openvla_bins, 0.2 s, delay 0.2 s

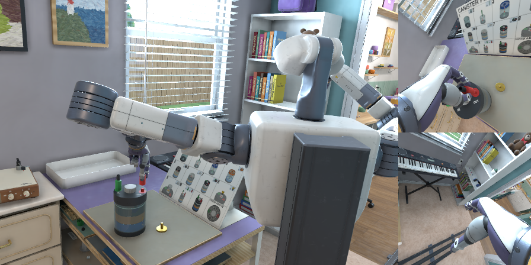R 479 -104 1366, -7 96 26, 4 -25 97, 96, tips 15 -12 123, 21 106 124, 4 106 125, -13 107 122, -28 104 102. L -209 160 1176, -6 98 18, 3 18 -98, 15, tips 15 -31 125, 25 -60 126, 6 -62 125, -10 -43 56, -22 -41 51. Camera 710, 7 -96 -26

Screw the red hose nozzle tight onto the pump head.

128 128 128 128 128 128 255 128 128 128 128 128 128 128 128 128 128 128 128 128 128 128 127 139 131 128 128 128 1 128 128 128 128 128 128 128 128 128 128 128 128 128 128 128
